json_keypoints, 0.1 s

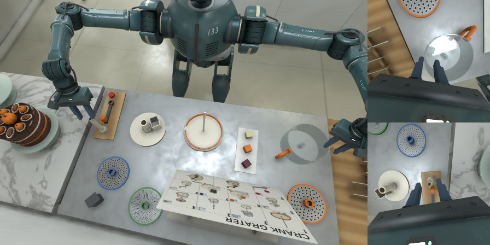R 508 -381 981, 33 8 -94, 25 -97 1, 38. L 460 553 928, 15 -7 -99, -51 -86 -1, 26. Base. Camera 742 106 1648, -37 -14 -92, -19 98 -7
{"right": {"points": [468.9, -390.2, 1094.0, 501.2, -353.2, 980.8, 515.4, -409.1, 981.3]}, "left": {"points": [442.8, 561.2, 1046.3, 448.6, 533.0, 927.6, 472.2, 572.5, 928.2]}, "base": [0.0, 0.0, 0.000]}

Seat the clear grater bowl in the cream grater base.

{"right": {"points": [468.8, -389.7, 1094.5, 500.9, -352.8, 981.2, 515.4, -408.7, 981.8]}, "left": {"points": [447.7, 573.8, 1036.2, 456.2, 545.2, 917.7, 476.3, 586.6, 918.1]}, "base": [-0.1, 0.1, 0.000]}
